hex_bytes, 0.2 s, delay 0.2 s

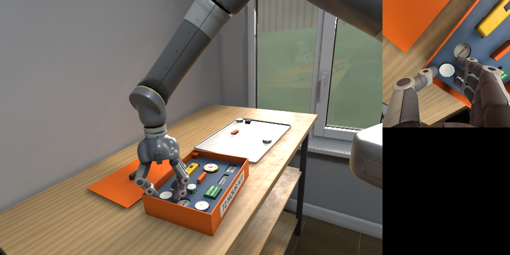R -115 415 606, 0 100 0, 99 0 15, 42, tips 0 -33 176, 30 29 178, 0 32 179, -30 31 178. Base. Camera 484, -3 35 94, 100 9 0

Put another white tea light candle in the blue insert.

81281E782800800800B53800800800800800800800800800800800800800800800
